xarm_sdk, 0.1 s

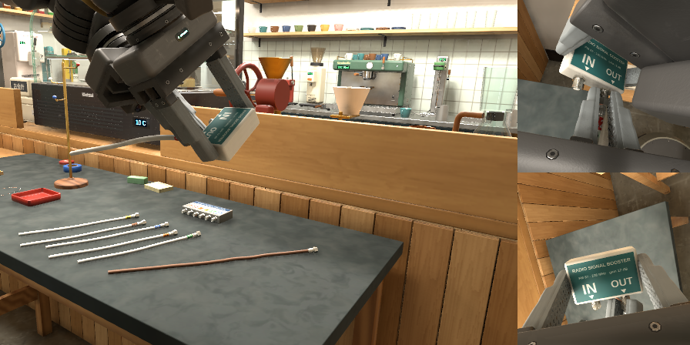R 490 -134 294, 51 -30 -81, -85 0 -53, 69. L 481 -92 286, 6 -78 -63, -100 -1 -10, 11. Camera 130 -407 352, 82 52 -23, 54 -84 4
right.set_servo_cartesian([489.7, -133.9, 294.3, -146.5, -14.5, -99.5])
right.set_gripper_position(535)
left.set_servo_cartesian([480.7, -91.9, 286.1, -171.4, -50.7, -96.4])
left.set_gripper_position(82)

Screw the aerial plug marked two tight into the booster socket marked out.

right.set_servo_cartesian([489.3, -135.5, 294.7, -146.6, -14.8, -99.4])
right.set_gripper_position(460)
left.set_servo_cartesian([481.1, -91.1, 285.9, -172.1, -50.4, -95.6])
left.set_gripper_position(198)
